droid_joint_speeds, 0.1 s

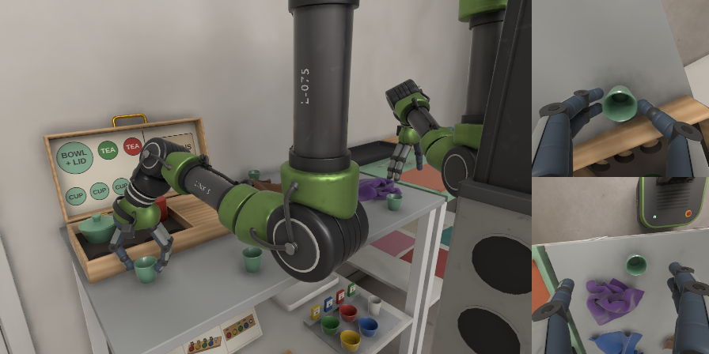R joints 33 -16 131 -32 -90 -130, 299 -431 973, 0 0 -100, 0 100 0, 126, tips 0 -75 146, 12 74 147, -12 74 147. L joints 10 -9 111 -28 -73 -134, 439 333 893, 0 0 -100, 58 81 0, 46, tips 0 32 145, 12 -31 147, -12 -31 147. Torso joints 718. Base. Camera -204 505 1290, 75 -58 -32, -62 -79 -1

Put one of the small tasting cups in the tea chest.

[0.00, 0.00, 0.00, 0.00, 0.00, 0.00, 0.00, 0.000, 0.000, 0.000, 0.000, 0.000, 0.000, 0.000, 0.000, 0.000, 0.00, 0.00, 0.00, 0.00, 0.00, 0.00, 0.81, 0.000, -0.024, 0.000, 0.000, 0.024, 0.000, 0.000, 0.023, 0.000, 0.000, 0.000, 0.000, 0.00]
